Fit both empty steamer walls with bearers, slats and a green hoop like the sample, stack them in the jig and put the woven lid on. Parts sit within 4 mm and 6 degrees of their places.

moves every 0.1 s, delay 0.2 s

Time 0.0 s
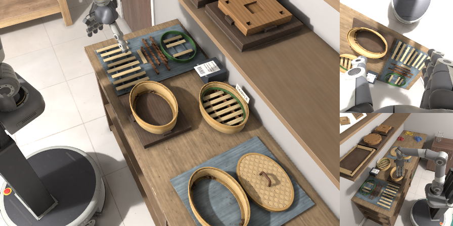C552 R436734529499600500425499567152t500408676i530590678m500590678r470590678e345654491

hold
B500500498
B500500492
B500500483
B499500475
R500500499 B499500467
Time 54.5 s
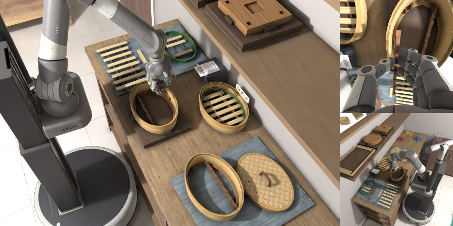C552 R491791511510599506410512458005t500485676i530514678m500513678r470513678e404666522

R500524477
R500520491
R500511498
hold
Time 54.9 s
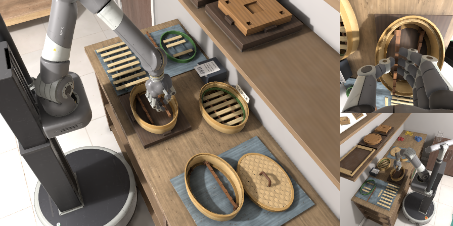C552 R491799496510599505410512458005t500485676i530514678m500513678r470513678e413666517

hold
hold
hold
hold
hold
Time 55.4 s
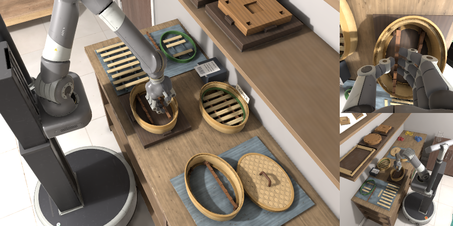C552 R491801495511599505410512459005t500485676i530514678m500513678r470513678e414667518

R502511501501499500500
R504521502501498500500
R506523502501498500500
R504519503
R502511501
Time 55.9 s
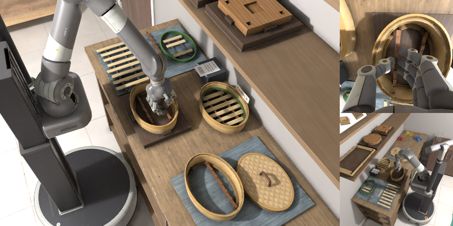C552 R492806496511599506410512457005t500485676i530514678m500513678r470513678e419669519

R500505500
R498502500
R498501499
R499502499
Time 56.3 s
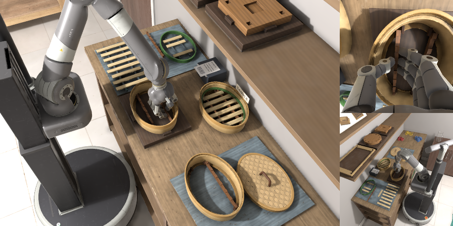C552 R493812497511599506411512456005t500485676i530514678m500513678r470513678e423672520

R500503500
R501504500
R501505500
hold
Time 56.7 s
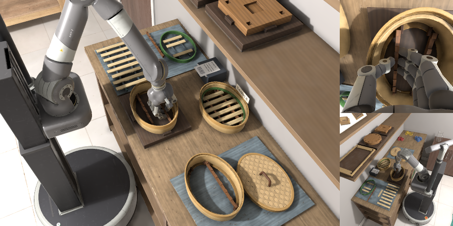C552 R493813496511599506411512456005t500485676i530514678m500513678r470513678e424672520

hold
hold
Ri500496499m500491496
hold
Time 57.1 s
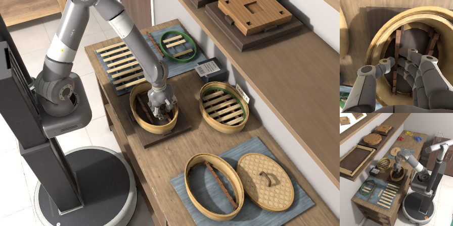C552 R493814496511599506411512456005t500485676i530514678m500513678r470513678e425673521

hold
Rt500504498i500498499m500496498r500498499
Rt500501500i500500499m500500501r500500501
Rt500499500i500502500m500502500r500502500
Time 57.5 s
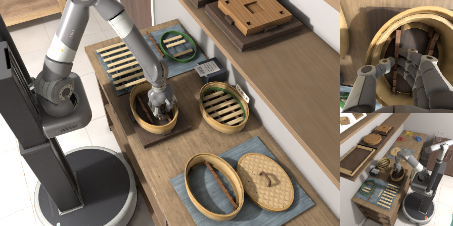C552 R493814496511599506411512456005t500485676i530514678m500513678r470513678e425673521

Rt500497500i500503500m500503500r500503500
Rt500496499i500504500m500503499r500504499
Ri500503500m500503500
Ri500501500m500503500
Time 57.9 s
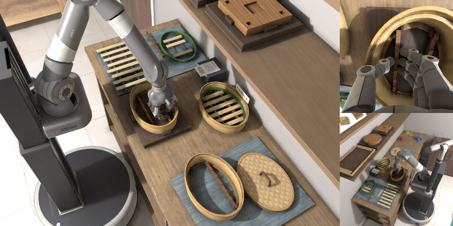C552 R493814497511599506411512456010t500482676i530516678m500516678r470516678e425673521

hold
R500492500m500501500
R500479500
R499467508
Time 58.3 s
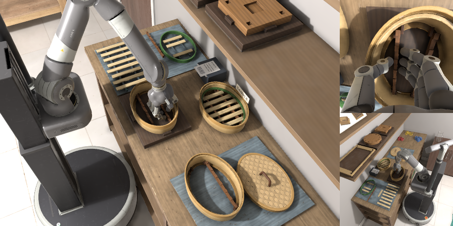C552 R493814496511599506411512456016t500480675i530518678m500519678r470518678e425673521

R497461523
R495467541t500498500i500502500m500501499r500502500
R493481556m500501499
R492493564m500501500
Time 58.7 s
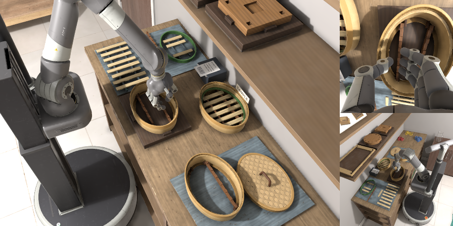C552 R492799503511599507411513457016t500480675i530518678m500519678r470518678e414667519

R491498567
R491500567
R491502566500500501500
R491504566
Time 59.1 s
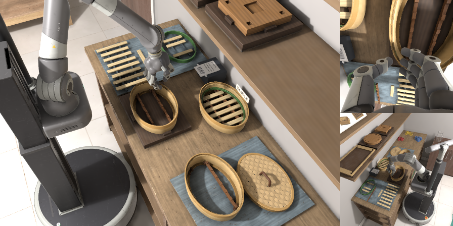C552 R488795531511599506411512457019t500478675i530520678m500520678r470520678e401669528

R491506566500500500500
R491506566
R491507566
R492508565
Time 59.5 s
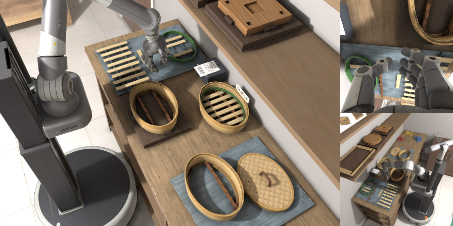C552 R484797561510599505411511457019t500478675i530520678m500520678r470520678e394677541

R491508565
R492509565501500500500
R492510565
R492511564501500500500
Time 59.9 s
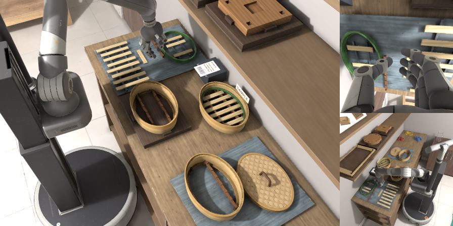C552 R479801590510599505411511457019t500478675i530520678m500520678r470520678e390689552

R492512564
R494513560501500500500
R495514552
R496514539501500500500
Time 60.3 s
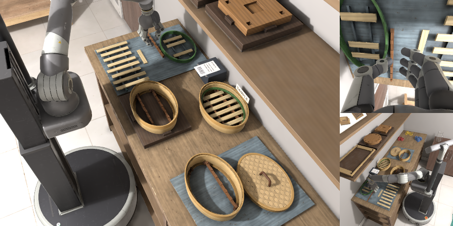C552 R475806618509599504410510457019t500478675i530520678m500520678r470520678e390704562

R498512525e504525509
R500508513e499518507
R501504505
hold
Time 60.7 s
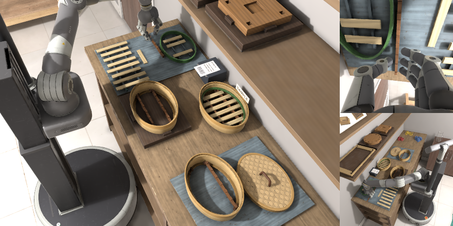C552 R473812633509600503410510457019t500478675i530520678m500520678r470520678e394718568

hold
hold
hold
hold
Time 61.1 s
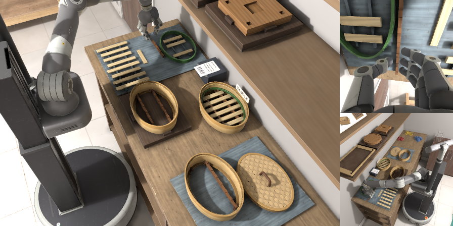C552 R473813635509599504410510457019t500478675i530520678m500520678r470520678e394720569

hold
R499506499
R498512498
R498515498
R499514499
R500511499
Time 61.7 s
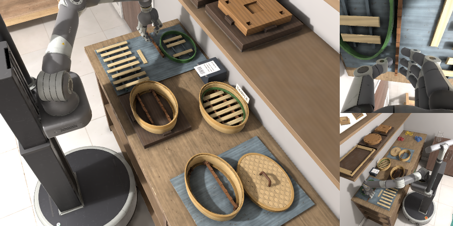C552 R472815634509599504410510457019t500478675i530520678m500520678r470520678e393721569

R501507499
R500504499
R500503500
hold
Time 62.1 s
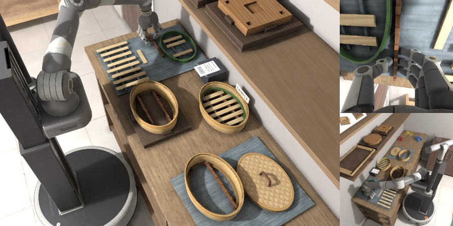C552 R472820634509599504410510457019t500478675i530520678m500520678r470520678e393723570

hold
Rt500503500i500496500m500496500r500497500
Rt500504500r500496500
Ri500496500m500496500r500496500
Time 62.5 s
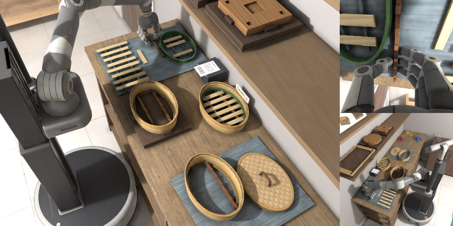C552 R472821634509599504410510457019t500478675i530520678m500520678r470520678e394723570

Rt500504500i500496500m500496500r500496500
Rt500504500i500496500m500496500r500496500
Rt500504500i500496500m500496500r500496500
Rt500499500i500496500m500501500r500499500
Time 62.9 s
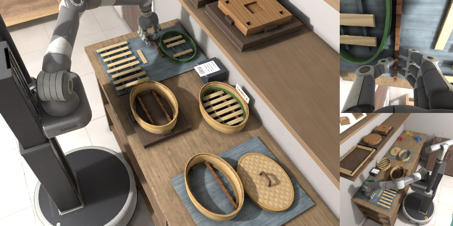C552 R472821634509599504410510457010t500482675i530516678m500515678r470516678e394723570

Rt500502499i500499500m500499500
Rt500506498i500499499m500498499r500498499
Rt500510496i500497498m500496498r500496498
Rm500496498
Ri500496499m500495499r500495499
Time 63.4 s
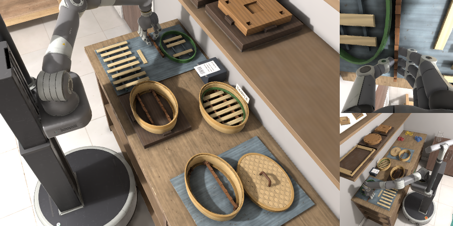C552 R472821634509599504410510457008t500483676i530513678m500514678r470514678e394723570

hold
hold
Ri500495498m500495498
R500500500
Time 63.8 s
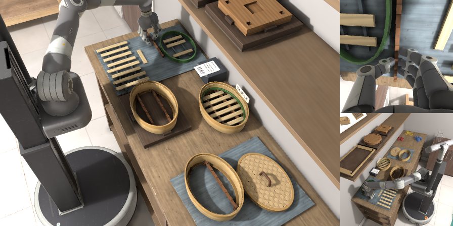C552 R472821634509599505410510457006t500485675i530513678m500513678r470514678e394723570

R500498500
R500494499
R501484496500499500500
R503474489500496500500
R508468473500489500500
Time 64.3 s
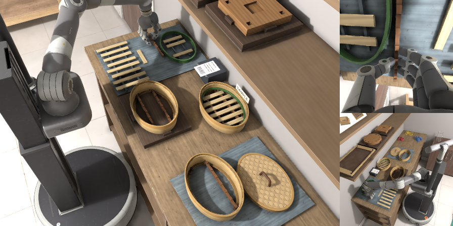C552 R472820634509599504410510457005t500485675i530513678m500513678r470513678e393723570

R512469455500483500500
R515473444500480500500
R515478441500479500500
R516482439499478500500
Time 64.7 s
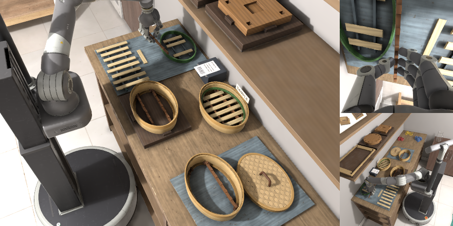C552 R476808622509599507418511444005t500485675i530513678m500513678r470513678e392708565

R516485438499477500500
R517487437499477500500
R517488438499477501500
R517489438499477501500
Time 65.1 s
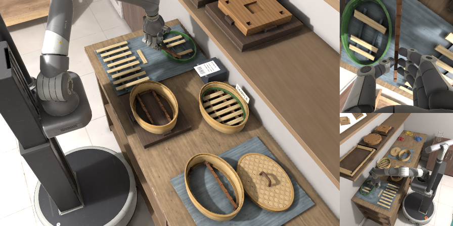C552 R483799596507599510442512420005t500485675i530513678m500513678r470513678e397689552

R518490437499477500500
R518491437499477500500
R517492438499477500500
R517493437500477500500
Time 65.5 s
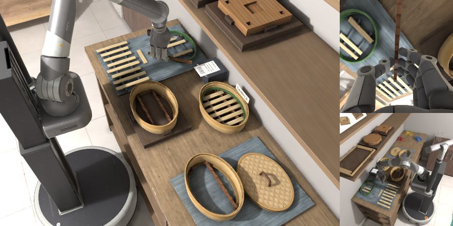C552 R491795568503599511474512404005t500485675i530513678m500513678r470513678e407676536

R517494437500477501500
R517494437499476501500
R518495438499476500500t500507498r500495497
R517495438500477500500e520499477
